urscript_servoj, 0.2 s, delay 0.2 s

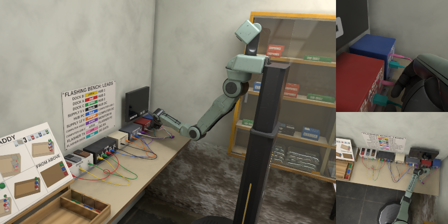R joints 9 26 76 -33 -69 92, 767 -198 35, 50 3 -87, 5 -100 0, 6, tips 23 38 129, 24 74 131, 8 53 90, -13 49 80. Torso joints 604. Base. Camera -286 1391 817, 47 -83 -31, -85 -51 7
servoj([0.1489, 0.4580, 1.3212, -0.5767, -1.2059, 1.5987])
rq_move(241)
set_thumb([0.023, 0.038, 0.129])
set_index([0.024, 0.074, 0.131])
set_middle([0.008, 0.053, 0.090])
set_ring([-0.013, 0.049, 0.080])
set_torso([0.604])
set_base([0.000, 0.000, 0.0000])

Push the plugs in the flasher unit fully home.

servoj([0.1015, 0.4333, 1.3709, -0.6882, -1.2209, 1.6188])
rq_move(246)
set_thumb([0.022, 0.040, 0.128])
set_index([0.023, 0.073, 0.131])
set_ring([-0.013, 0.049, 0.079])
